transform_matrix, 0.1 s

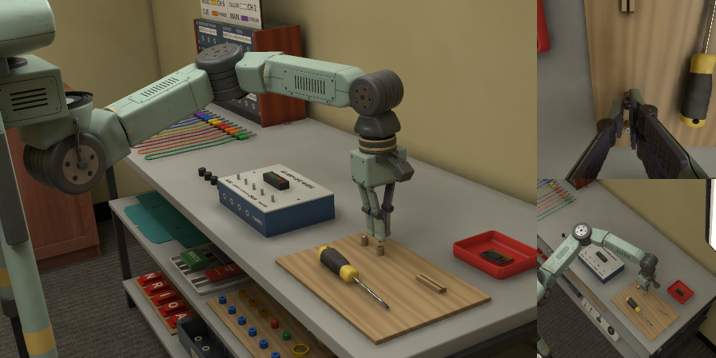R 686 -292 62, 0 0 -100, -100 6 0, 6. Base. Camera -8 -1182 576, 44 83 -34, 86 -50 -8
matrix: -0.059 -0.998 0.001 0.686 -0.998 0.059 -0.002 -0.292 0.002 -0.001 -1.000 0.062; gripper: 0.006
base: 0.000 0.000 0.000

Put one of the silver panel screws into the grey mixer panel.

matrix: -0.059 -0.998 0.001 0.685 -0.998 0.059 -0.002 -0.289 0.002 -0.002 -1.000 0.069; gripper: 0.000
